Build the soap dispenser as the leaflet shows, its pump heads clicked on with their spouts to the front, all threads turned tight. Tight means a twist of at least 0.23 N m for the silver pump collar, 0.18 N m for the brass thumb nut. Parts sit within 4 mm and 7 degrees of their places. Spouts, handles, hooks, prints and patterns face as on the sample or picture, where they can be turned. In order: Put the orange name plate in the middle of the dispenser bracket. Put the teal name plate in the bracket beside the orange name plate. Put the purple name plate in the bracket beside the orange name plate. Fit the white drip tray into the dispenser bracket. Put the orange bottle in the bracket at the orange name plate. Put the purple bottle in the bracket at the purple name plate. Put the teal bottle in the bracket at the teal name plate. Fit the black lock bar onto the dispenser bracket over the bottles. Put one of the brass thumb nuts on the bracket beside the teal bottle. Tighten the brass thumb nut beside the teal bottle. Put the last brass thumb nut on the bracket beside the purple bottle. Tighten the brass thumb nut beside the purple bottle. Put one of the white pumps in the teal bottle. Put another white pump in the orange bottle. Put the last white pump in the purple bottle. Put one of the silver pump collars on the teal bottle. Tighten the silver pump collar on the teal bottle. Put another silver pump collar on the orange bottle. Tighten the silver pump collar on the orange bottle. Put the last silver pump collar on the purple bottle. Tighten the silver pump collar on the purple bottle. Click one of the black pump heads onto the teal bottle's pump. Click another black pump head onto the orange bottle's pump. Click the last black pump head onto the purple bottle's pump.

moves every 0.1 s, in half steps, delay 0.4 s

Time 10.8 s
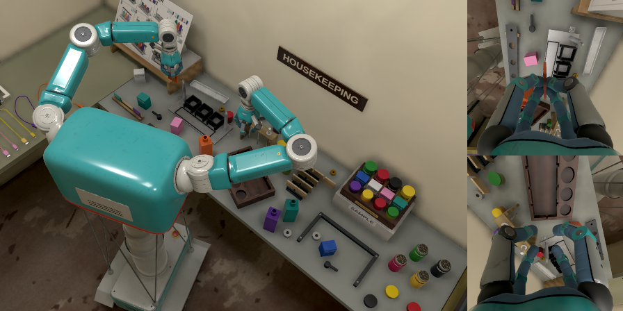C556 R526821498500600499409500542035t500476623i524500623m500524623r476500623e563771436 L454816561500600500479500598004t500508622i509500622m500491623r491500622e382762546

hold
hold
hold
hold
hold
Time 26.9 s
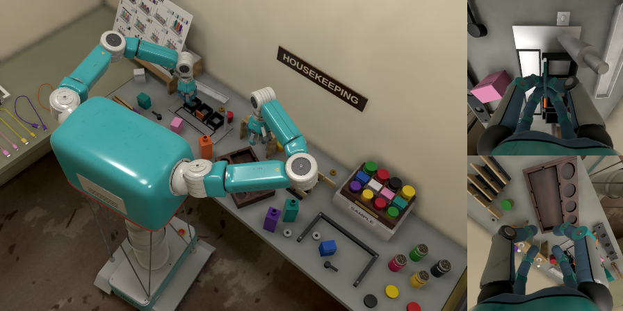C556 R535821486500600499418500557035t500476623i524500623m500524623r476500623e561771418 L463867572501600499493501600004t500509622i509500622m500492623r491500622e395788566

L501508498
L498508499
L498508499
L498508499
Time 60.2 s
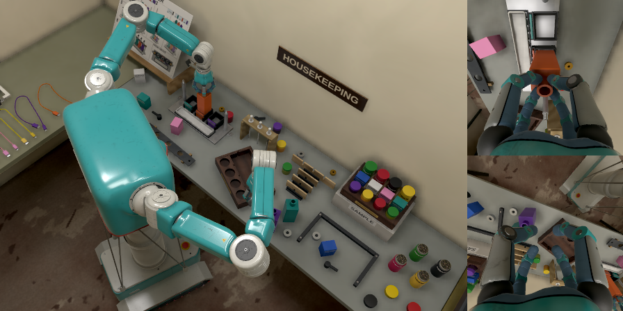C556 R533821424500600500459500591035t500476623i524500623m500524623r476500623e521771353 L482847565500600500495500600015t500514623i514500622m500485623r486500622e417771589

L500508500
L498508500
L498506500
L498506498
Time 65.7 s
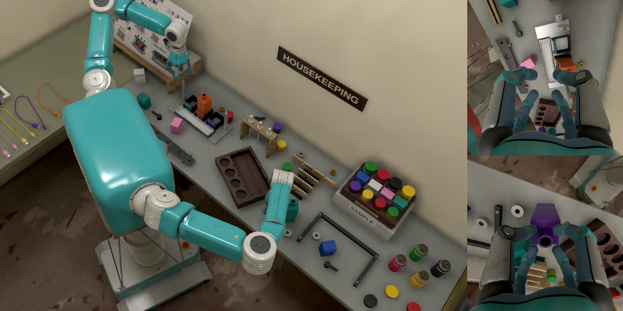C556 R552856428501600500462500593037t500475623i525500623m500525623r475500623e528788361 L458820565500600499515501599035t500524623i524500623m500476623r476500623e390760590

Rt500505500i495500500m500495500r505500500
R500498498t500505500i494500500m500494500r506500500
Rt500505500i495500500m500495500r505500500
Rt500505500i494500500m500494500r506500500
R498498500t500500499i499500500m500494500r506500500
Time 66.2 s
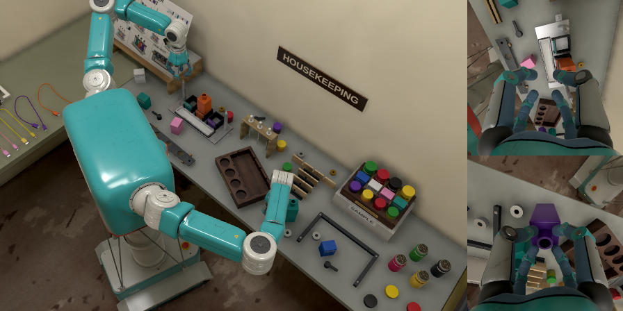C556 R552856428501600500462500593029t500479623i521500623m500521623r479500623e528788361 L458820565500600499515501599035t500524623i524500623m500476623r476500623e390760590

Rt500499500m500494500r506500500
Rt500506498i492500497m500493497r506500497
Rt500516493i478500489m500483490r517500490
Rt500521489i472500483m500476484r524500484
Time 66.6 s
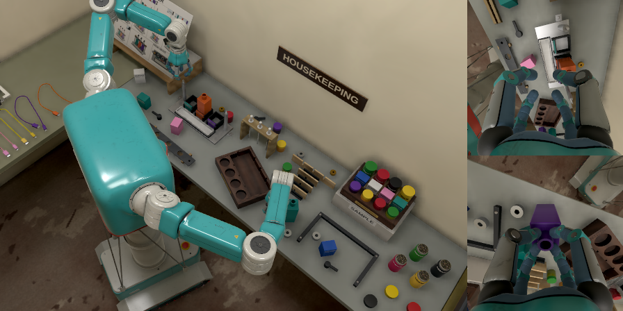C556 R552857428501600500462500593019t500483624i517500624m500516624r485500624e528788361 L458820565500600499515501599035t500524623i524500623m500476623r476500623e390760590

Rt500519489m500476484r524500484
hold
hold
R498482498
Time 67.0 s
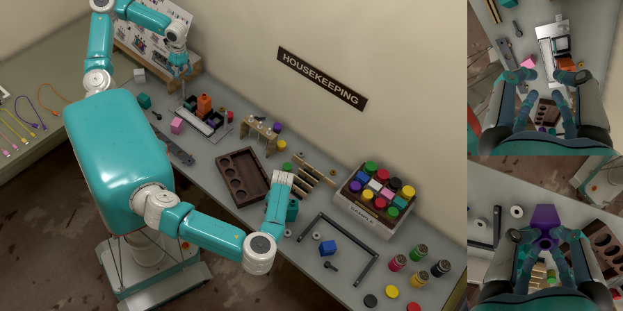C556 R552857428501600500462500593016t500484623i516500624m500514623r486500623e528788361 L458820565500600499515501599035t500524623i524500623m500476623r476500623e390760590

R498466500
R498446504
R495430510
R493412528500496500500
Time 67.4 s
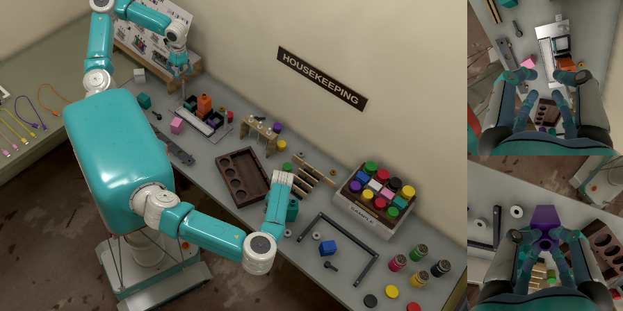C556 R552856428501600500462500593016t500485623i516500623m500514623r487500623e528787361 L458820565499600499515501599035t500524623i524500623m500476623r476500623e390760590

R487404549500488500500t500520488i471499481m501474481r526499482
R482410573500482500500t500522486i469499478m501471478r528499479
R477422589500478500500t500524484i466499475m501469476r531499476
R475432597500476500500i466499475m501469476r531499477e523478593
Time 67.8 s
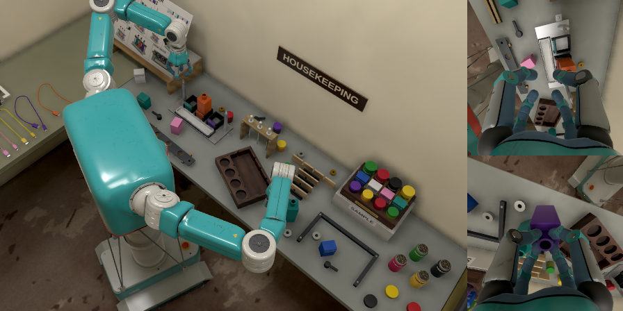C556 R551838433501600501460500592016t500485623i516500623m500514623r487500623e528782362 L458820565500600499515501599035t500524623i524500623m500476623r476500623e390760590

R475438601500474500500i466499475m501469476r530499477e517474599
R475440603500476500500i466499475m501469476r530499477e509472601
R474440605500476500500
R475440603500476500500
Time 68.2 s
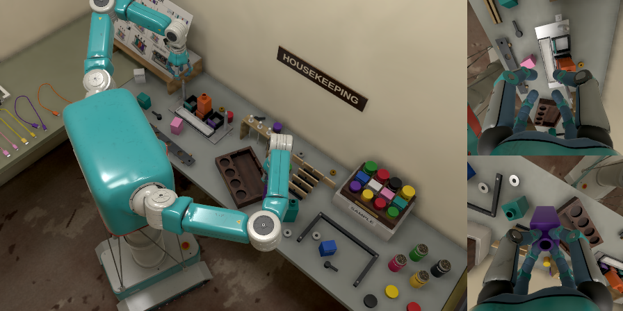C556 R547824450500600501447500585015t500485623i516500623m500513623r487500623e533777379 L458820565500600499515501599035t500524623i524500623m500476623r476500623e390760590

R475438603500476500500
R474438605500476500500
R475440603500476498500
R475446591502478498500i466499475m501469476r530499477
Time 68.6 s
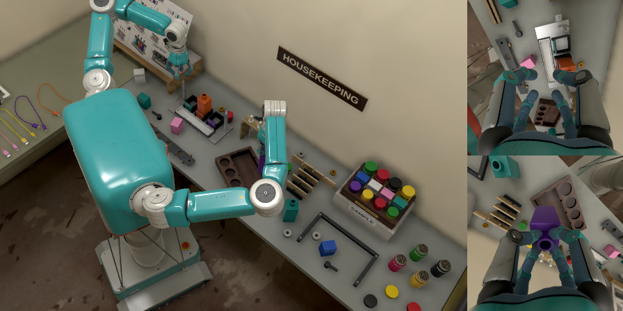C556 R542811473500600500432500573015t500485623i516500623m500513623r487500622e534771403 L458821565500600499515501599035t500524623i524500623m500476623r476500623e390760590

R480452579502482500500i466499475m501469476r530499477
R485464557500488500500i466499475m501469476r530499477
R490476536500492500500i466499475m501469476r530499477
R495488516i466499475m501469476r530499477
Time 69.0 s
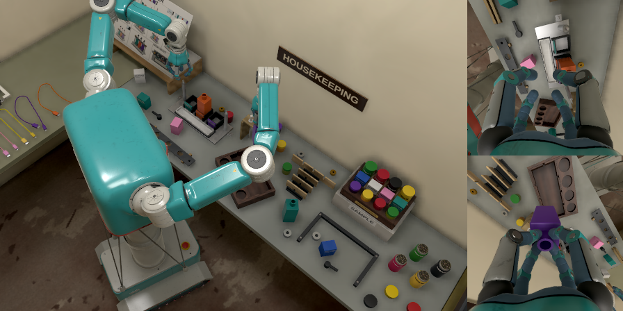C556 R536797498500600500419500559015t500485623i516500623m500513623r487500622e526765427 L458821566500600499515501599035t500524623i524500623m500476623r476500623e390760590

Ri466498475m501469476r530498477
R500496498502500498500i466498475m501469476r530498477
Ri466498475m502469476r530498477
Ri466498475m502469476r530498477
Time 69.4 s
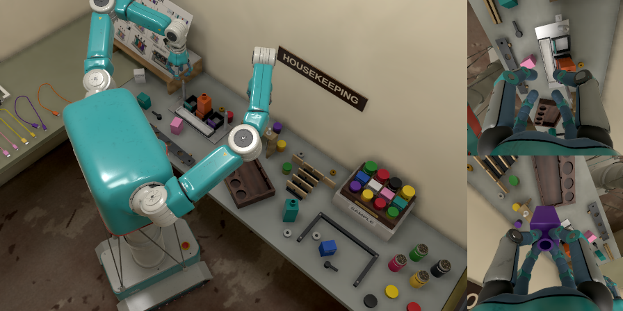C556 R534794505499600500416500554015t500485623i516500623m500513623r487500622e518762438 L458820566500600499515501599035t500524623i524500623m500476623r476500623e390760590

Ri466498475m502469476r530498477 B500500501
Ri466498474m502469476r530498477 B500500507
Ri466498474m502469476r530498477 B499500520
R496496500i466498474m502469476r530498477 B499500535
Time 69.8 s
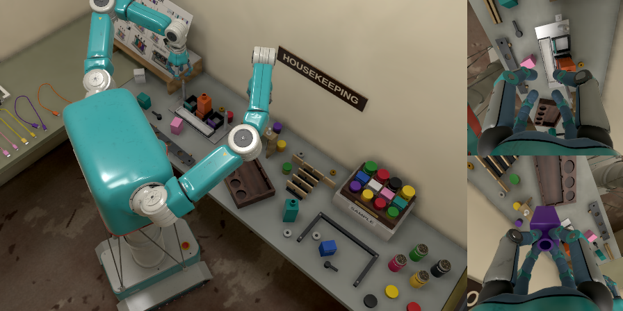C556 R535794505500600501416500554015t500485623i516500623m500513623r487500622e519762437 L458820565500600499515501599035t500524623i524500623m500476623r476500623e390760590

Ri466498474m502469476r530498477 L492496499 B499501548
R496496502i466498474m502469476r530498477 B499503557
Ri466498474m502469476r530498477 B499505565
R500498502i466498474m502469476r530498477 B498506570
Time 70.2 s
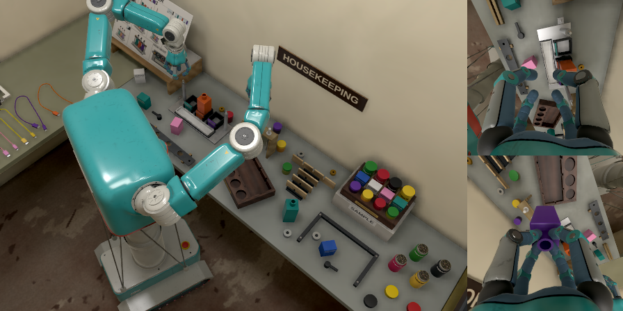C556 R532794510500600501413500550015t500485623i516500623m500513623r487500622e519762442 L452820567499600499510501600035t500524623i524500623m500476623r476500623e383760588

Ri466498474m502469476r530498477 L498498500 B498509571
Rt501522486i469498478m502472480r527498481 B498512570
Rt501518490i474497484m502477485r522497486 B498514566
Ri474497484m503477485r522497486 B498517558
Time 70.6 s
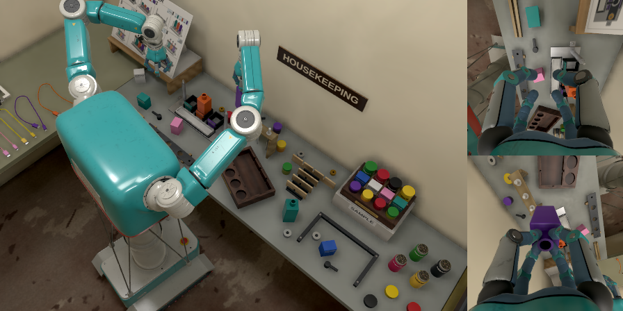C556 R517793532500600501405500530015t500485623i516500623m500513623r487500622e520762460 L427820570500600499488501599035t500524623i524500623m500476623r476500623e358760578

Ri474497484m503477485r522497486 B498519549
Ri474497483m503477485r522497486 B498521537
Rt501518489i474497483m503477485r522497486 B498523526
Rt501518489i474497483m503477485r522497486 L501498498 B499524516
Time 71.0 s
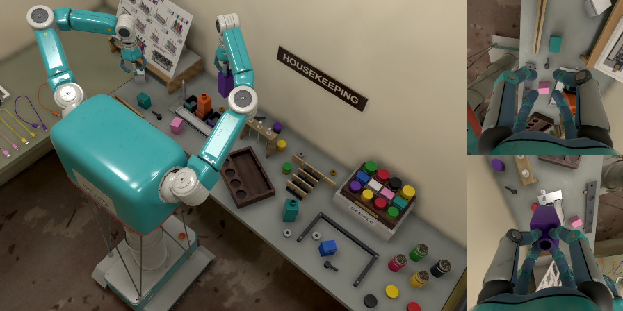C556 R502793548500600501401500512016t500485623i516500623m500514623r487500623e517762480 L407820569500600499471501596035t500524623i524500623m500476623r476500623e335760562

R499496494t501520487i471497480m503474482r525497483
Rt501518489i474497483m503477485r522497486 L499496497
Ri474497483m503477485r522497486
Ri474497483m503477485r522497486
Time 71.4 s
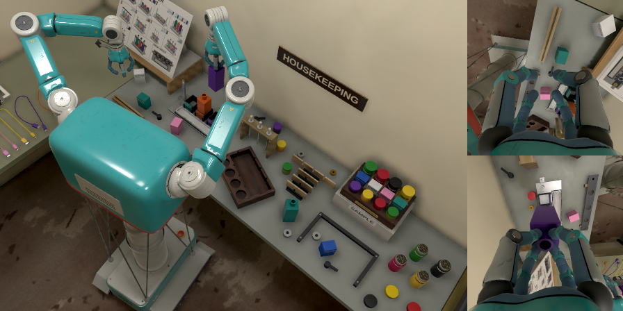C556 R495794553500600500400500505016t500485623i516500623m500514623r487500623e515762486 L399821567500600499464501593035t500524623i524500623m500476623r476500623e327760554

Ri474497483m503477485r522497486
Ri474497483m503477485r522497486
Ri474497483m503477485r522497486
Ri474497483m503477485r522497486
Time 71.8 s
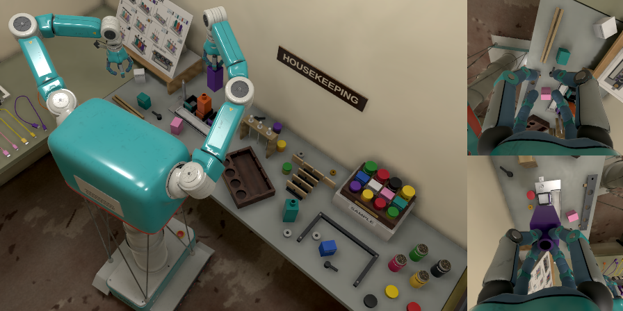C556 R495794553500600501400500505016t500485623i516500623m500514623r487500623e515762486 L398821567500600499463501593035t500524623i524500623m500476623r476500623e327760554

Ri474497483m503477485r522497486 L500498500
Ri474497483m503477485r522497486 B500500500
R499508497i474497483m503477485r522497486
R494522494500496500500i474497483m503477485r522497486
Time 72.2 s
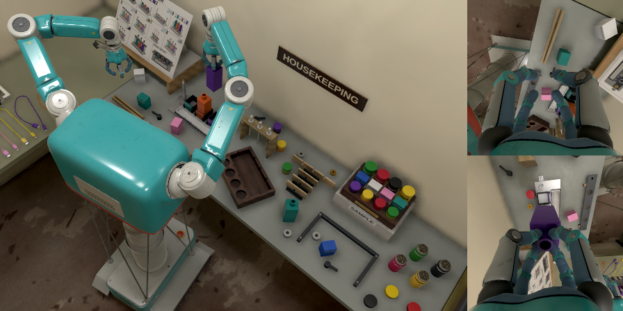C556 R494794553500600501400500504016t500485623i516500623m500514623r487500623e515762486 L398820566500600499463501593035t500524623i524500623m500476623r476500623e326760553

R509550501i474497483m503477485r522497486 L504498501
R514576505500496500500t501518489i474497483m503477485r522497486 L511500505500502500500
R507588500501494498500t501518489i474497483m503477485r522497486
R500596500501492498500t501518489i474497483m503477485r522497486 L493494493
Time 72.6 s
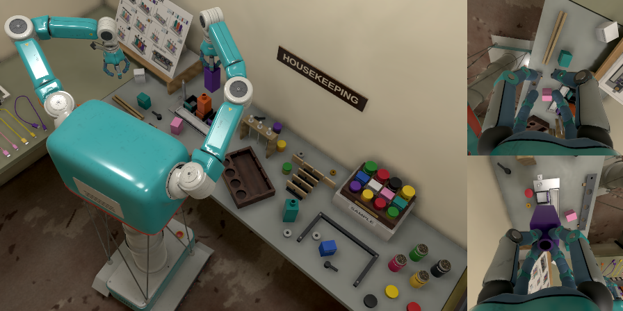C556 R493798552500600501400500502016t500485623i516500623m500514623r487500623e515763487 L396820565500600499462501593035t500524623i524500623m500476623r476500623e325760551

R498604506500490500500t501518489i474497483m503477485r522497486e513552502 L492496495500498500500
R501604510500490500500i473497483m503477486r522497487 L496498499
R501592506502494501500t501521488i471497480m503474483r525497484
R497578501t501518490i473497483m503477486r522497487
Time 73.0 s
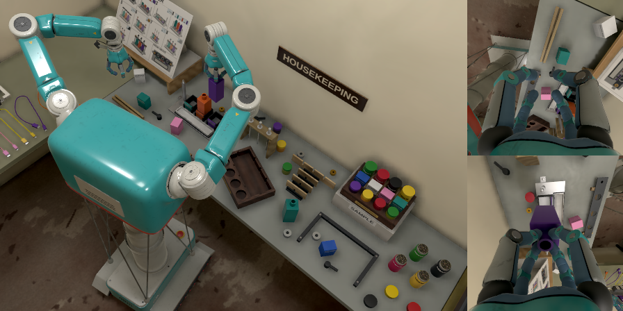C556 R496816553501600501400501499016t500485623i516500623m500514623r487500623e521774486 L398820566500600499464501593035t500524623i524500623m500476623r476500623e326760553

R498556499i473497483m503477486r522497487
R498538499t501518489i473497483m503478486r522497486
R501520498t501519489i474497483m503478486r522497486
Rt501519489i473497483m503478486r522497486
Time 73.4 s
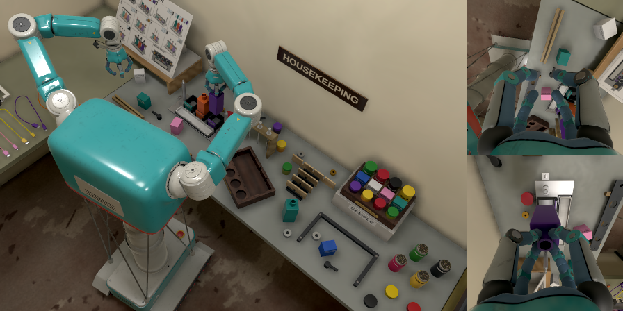C556 R496839554500600501400500494016t500485623i516500623m500514623r487500623e523785487 L398820566500600499463501593035t500524623i524500623m500476623r476500623e326760553

Rt501519489i473497483m503478486r522497486
Rt501519489i473497483m503478486r522497486
R498496499t501519489i473497483m503478486r522497486
R498500499498500499500t501519489i473497483m503478486r522497486
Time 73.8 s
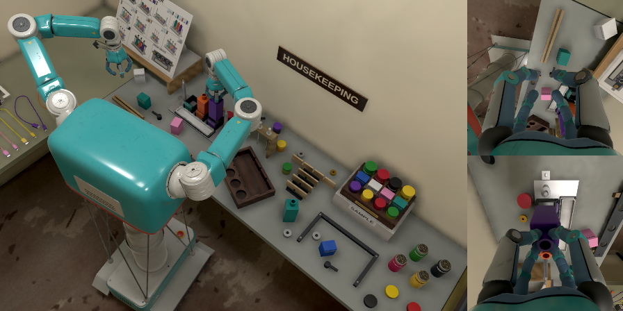C556 R496843554500600501400500494016t500485623i516500623m500514623r487500623e523789487 L398820566500600499463501593035t500524623i524500623m500476623r476500623e326760553

R499504497t501519489i473497483m503478486r522497486
R499508497498502499500t501519489i473497483m503478486r522496486
R499508497498502499500t501519489i473497483m503478486r522496486
R499508497t501519489i473497483m503478486r522496487
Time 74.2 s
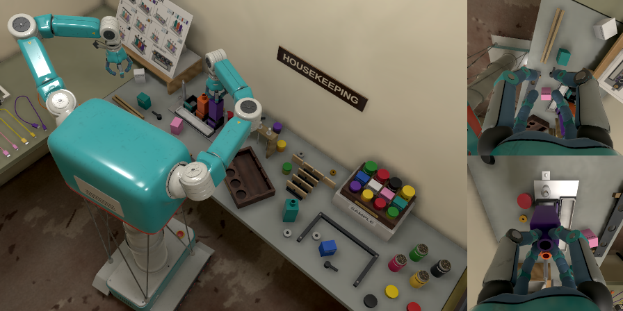C556 R496843554500600501400500494016t500485623i516500623m500514623r487500623e523789487 L398820566500600499463501593035t500524623i524500623m500476623r476500623e326760553

R498508499t501519489i473497483m503478486r522496487
R498508499t501519489i473497483m503478486r522496487
R498508499t501519489i473497482m503478486r522496486
R499508497t501519489i473497482m503478486r522496486
